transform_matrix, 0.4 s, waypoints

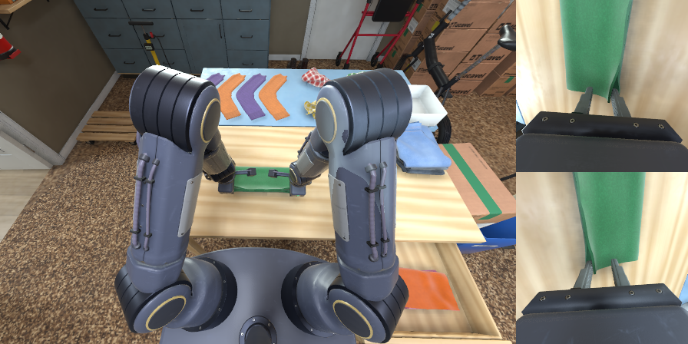R 431 -120 837, 31 0 -95, 95 0 31, 34. L 432 119 838, 31 0 -95, -95 0 -31, 34. Base. Camera 43 2 1528, 54 2 -84, 3 -100 0
right matrix: -0.004 0.949 0.315 0.431 1.000 0.004 0.000 -0.120 -0.001 0.315 -0.949 0.837; gripper: 0.034
left matrix: -0.002 -0.950 0.312 0.432 -1.000 0.002 -0.002 0.119 0.002 -0.312 -0.950 0.838; gripper: 0.034
base: 0.000 0.000 0.000

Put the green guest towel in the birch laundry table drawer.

right matrix: -0.004 0.954 0.298 0.430 1.000 0.005 0.000 -0.120 -0.002 0.298 -0.954 0.838
left matrix: -0.002 -0.956 0.293 0.432 -1.000 0.001 -0.003 0.119 0.002 -0.293 -0.956 0.839
